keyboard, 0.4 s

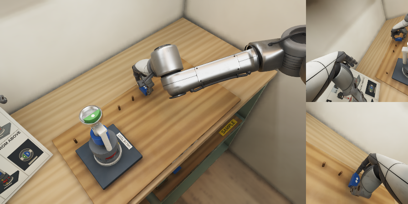R -47 614 525, 0 100 1, -59 -1 81, 24, tips 14 21 134, 17 77 135, 7 47 74, -11 43 66. L -363 400 247, 0 100 0, 19 0 -98, 104, tips 9 10 133, 25 -112 135, 6 -113 135, -11 -113 131. Base. Camera 1491, -2 80 59, 100 2 0

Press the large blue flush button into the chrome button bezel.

R> a23 r76 s51 q22 x15 middle 0 0 -3 ring 0 1 -5
